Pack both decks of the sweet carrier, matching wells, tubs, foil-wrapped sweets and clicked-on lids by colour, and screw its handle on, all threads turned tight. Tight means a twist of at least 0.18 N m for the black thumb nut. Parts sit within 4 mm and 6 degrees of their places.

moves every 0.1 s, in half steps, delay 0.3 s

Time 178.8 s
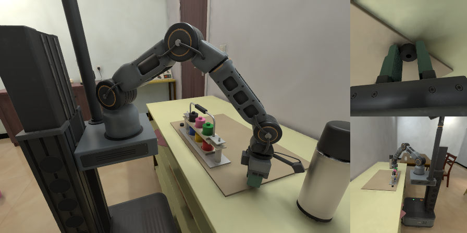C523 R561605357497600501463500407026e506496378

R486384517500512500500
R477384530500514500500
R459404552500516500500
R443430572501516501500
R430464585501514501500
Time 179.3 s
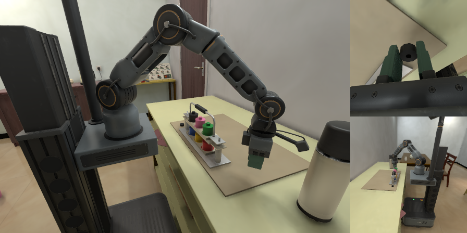C523 R559584359497600501457500410026e498483382

R429492587501512501500
R440510572
R455518554
R475524532
R489526514500502500500
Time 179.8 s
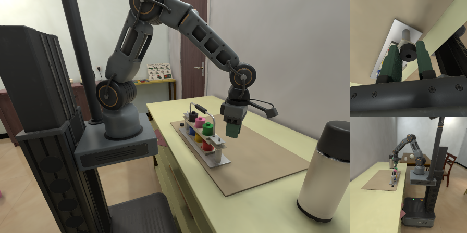C523 R545569378498600502445500416026e481467393

R497518503
hold
R500500500
hold
hold
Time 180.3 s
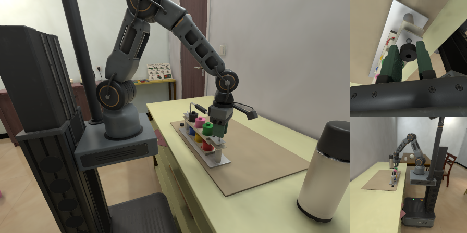C523 R538574385497600502444500417026e479466396

R500502500
R500506500
R500508500
R500510500
R500510500
R500512500
R500512500500498500500
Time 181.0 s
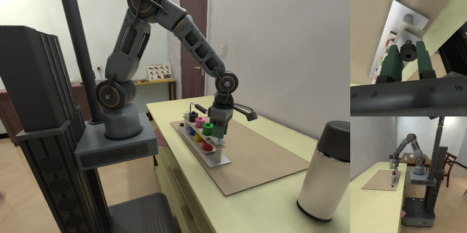C523 R538575385497600502444500417026e480466396

R500510500
R500510500
R500510500
R500500500
hold
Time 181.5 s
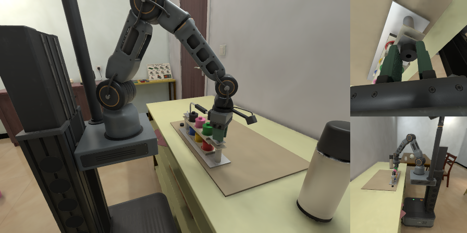C523 R538578385497600502445500417026e482467395

hold
hold
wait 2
R499500501500550500500
R499500501500600500500
R500500500500622500500
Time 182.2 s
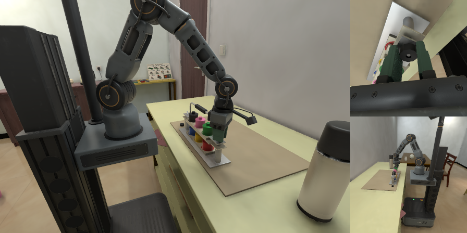C523 R538578385497600502445500417026e482468395

R500500500500622500500
R500500500500622500500
R501500501500614500510
R500500500500572500507
R500500500500528500500
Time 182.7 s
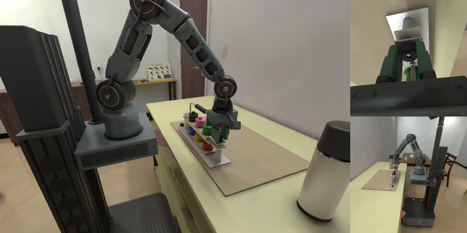C523 R538578385499600503402500480026e482467395

hold
hold
hold
R501500501500492500500
R500500500500452500500
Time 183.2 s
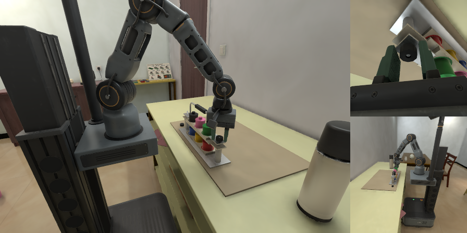C523 R538578385501600503406500535033e481467395

R500500500500406500500
R500500500500384500500
R499500501500380500500
R497500500500378500500
R499500499500386500489
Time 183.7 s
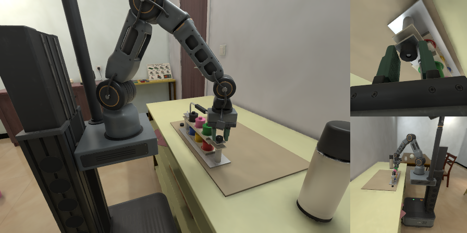C523 R538578385500600503400500501033e481467395

R500500500500428500500
R501500501500480500500
R500500500500544500500
R500500500500592500500
R500500500500616500500
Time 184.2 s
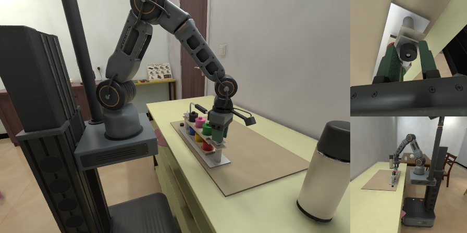C523 R538578385498600502442500419033e482467395

R500500500500616500500
R500500500500590500500
R500500500500560500500
R500500500500544500500
R500500500500540500500
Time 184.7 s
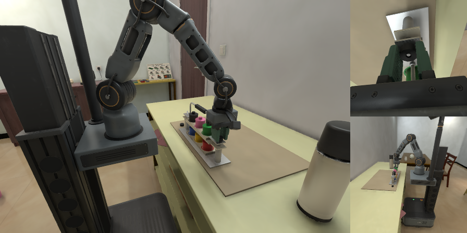C523 R538578386500600503402500479025e482467395

R500498500500540500500
R500498500500536500508
R500498500500522500500
R500498500500500500500
R500500500500454500500
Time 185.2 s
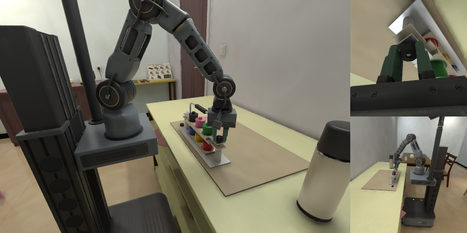C523 R538578386501600503403500525025e481467395

R500500500500408500500
R500500500500384500500
R500500500500378500500
R499500499501378501500
R499500499501386501489
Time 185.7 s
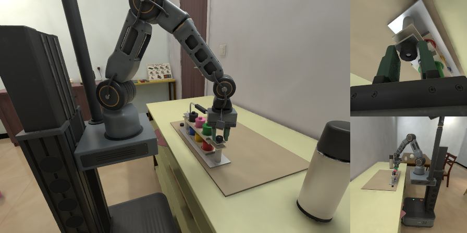C523 R538578386500600503400500502033e481467395

R500500500500428500500
R501500501500480500500
R500500500500544500500
R500500500500592500500
R500500500500616500500
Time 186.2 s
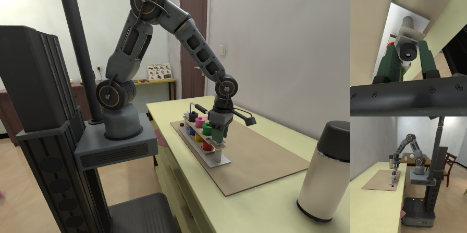C523 R538578385497600502442500419033e482468395

R500500500500622500500
R500500500499622501500
R500500500499614501510
R500500500500574500507
R500500500500520500500
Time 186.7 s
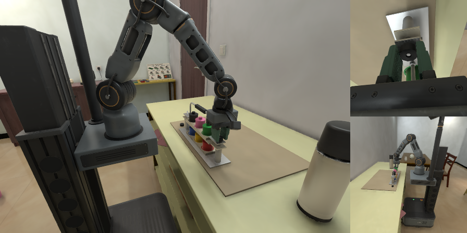C523 R538578385499600504402500481026e482467395

R500500500499456501500
R500500500500406500500
R500500500500384500500
R499500499500380500500
R500500500500378500500
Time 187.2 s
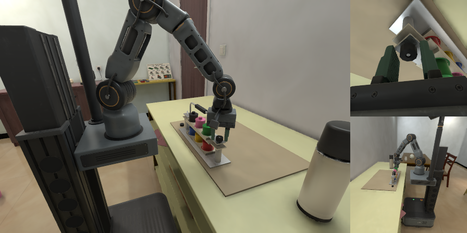C523 R538578385501600503402500521036e481467395

R500500500500386500489
R500500500500426500500
R500500500500480500500
R500500500500544500500
R500500500500594500500
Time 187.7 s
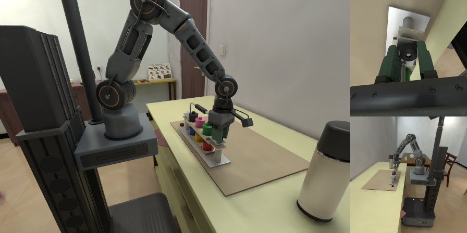C523 R538578385498600502434500425026e482467395

R500500500500616500500
R500500500500620500500
R500500500500620500500
R500500500500614500510
R500500500500574500507
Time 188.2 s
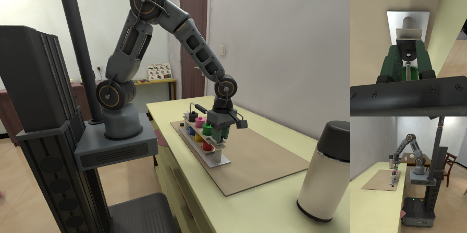C523 R538578385499600503408500460025e482467395

hold
R500500500500504500500
hold
R500500500500500500500
R500500500500492500500
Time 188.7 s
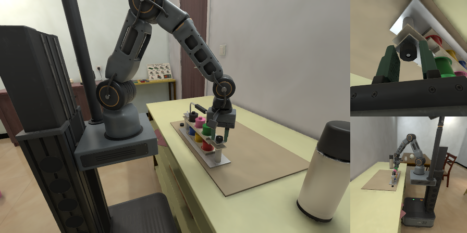C523 R538578385501600503406500534035e481467395

R500500500500452500500
R500500500500406500500
R500500500500384500500
R500500500500380500500
R500500500500378500500
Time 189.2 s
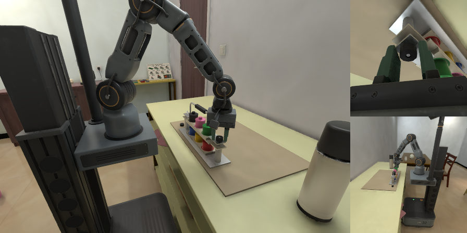C523 R538578385501600503402500521032e481467395

R500500500500386500490
R500500500500426500500
hold
hold
R500500500500500500500
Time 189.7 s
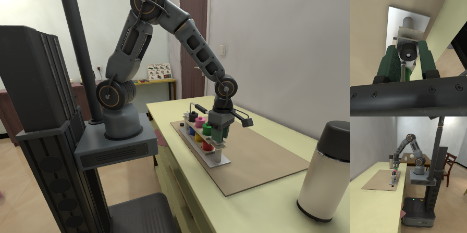C523 R538578385498600502434500425032e482467395

hold
R500500500500500500496
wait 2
R500500500500548500500
R500500500500598500500
R500500500500620500500
R500500500500616500500
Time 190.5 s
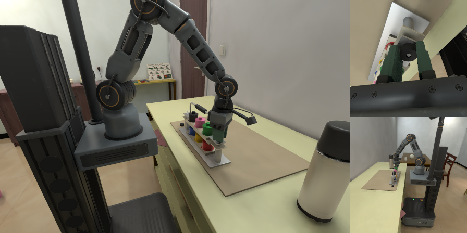C523 R538578385498600502444500417025e482468395

R500500500500590500500
R500500500500560500500
R500500500500544500500
R500500500500540500500
R500498500500538500500
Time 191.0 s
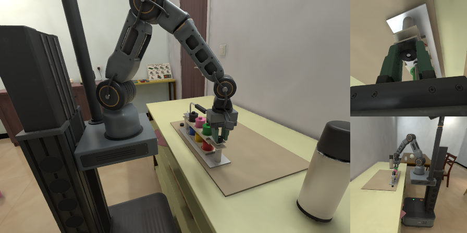C523 R538578385500600503400500494025e482467395

R500498500500536500510
R500498500500524500507
R500498500500502500500
R500498500500452500500
R500500500500406500500
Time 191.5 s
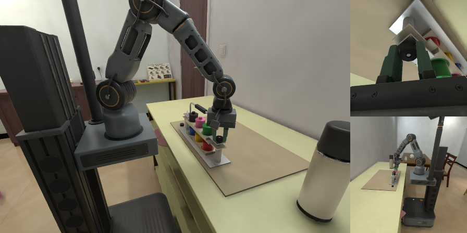C523 R538578385501600503405500530025e481467395

R500502500501384501500
R500500500501380501500
R500500500500380500500
R500500500500388500489
R500500500500428500500
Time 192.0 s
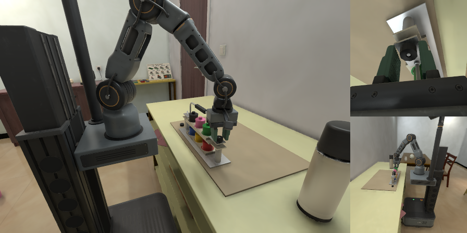C523 R538578385499600504402500480032e482467395

R500500500500480500500
R500500500500544500500
R500500500500592500500
R500500500500616500500
R500500500500620500500
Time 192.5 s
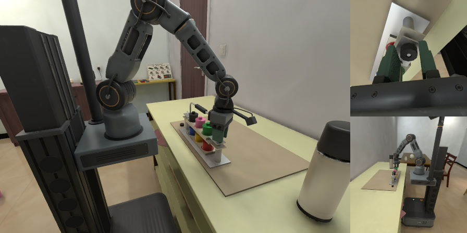C523 R538578385497600502441500419032e482468395

R500500500500620500500
R500500500500612500510
R500500500499572501507
R500500500499520501500
R500500500500458500500
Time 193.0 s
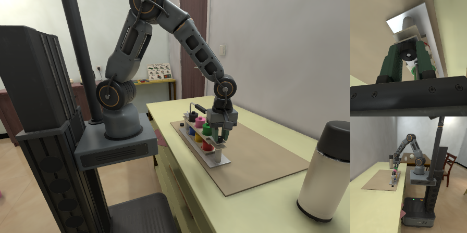C523 R538578385500600504400500502026e481467395

R500500500501408499500
R500500500500384500500
R500500500500380500500
R500500500500380500500
R500500500500388500489
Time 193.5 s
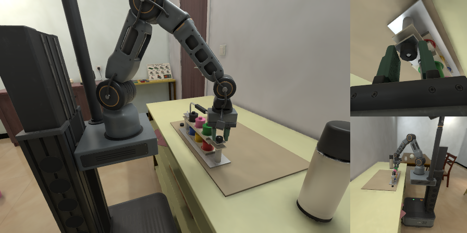C523 R538578385500600504400500502033e481467395

R500500500500426500500
R500500500500480500500
R500500500500544500500
R500500500500592500500
R500500500500616500500
